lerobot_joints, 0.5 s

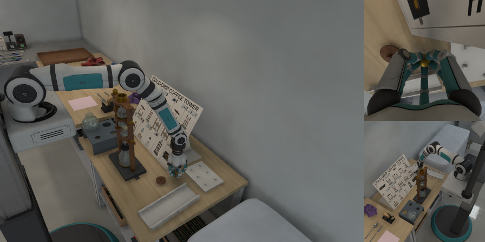R joints 15 82 70 0 27 57, 621 -151 44, 0 0 -100, 32 -95 0, 19, tips 0 -17 146, 16 -5 146, 10 14 146, -11 15 146, -17 -5 146. Torso joints 882. Base. Camera 20 -925 1012, 52 66 -54, 81 -59 6
{"j1.pos": 15.1, "j2.pos": 82.4, "j3.pos": 69.9, "j4.pos": -0.2, "j5.pos": 27.2, "j6.pos": 56.7, "grip.pos": 12, "thumb_x.pos": 0.0, "thumb_y.pos": -17.1, "thumb_z.pos": 145.8, "index_x.pos": 16.3, "index_y.pos": -5.2, "index_z.pos": 145.9, "middle_x.pos": 10.3, "middle_y.pos": 14.4, "middle_z.pos": 146.4, "ring_x.pos": -10.5, "ring_y.pos": 14.9, "ring_z.pos": 145.6, "little_x.pos": -17.0, "little_y.pos": -5.3, "little_z.pos": 146.0, "t1.pos": 881.9, "forward.pos": 0.0, "left.pos": 0.0, "turn_left.pos": 0.0}

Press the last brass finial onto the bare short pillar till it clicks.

{"j1.pos": 15.1, "j2.pos": 65.4, "j3.pos": 83.9, "j4.pos": -0.2, "j5.pos": 30.4, "j6.pos": 56.7, "grip.pos": 3, "thumb_x.pos": 0.0, "thumb_y.pos": 5.9, "thumb_z.pos": 130.9, "index_x.pos": -14.2, "index_y.pos": 5.0, "index_z.pos": 123.0, "middle_x.pos": -9.1, "middle_y.pos": -12.8, "middle_z.pos": 122.1, "ring_x.pos": 7.6, "ring_y.pos": -10.3, "ring_z.pos": 123.6, "little_x.pos": 14.6, "little_y.pos": 4.9, "little_z.pos": 122.8, "t1.pos": 881.9, "forward.pos": 0.0, "left.pos": -0.2, "turn_left.pos": 0.0}
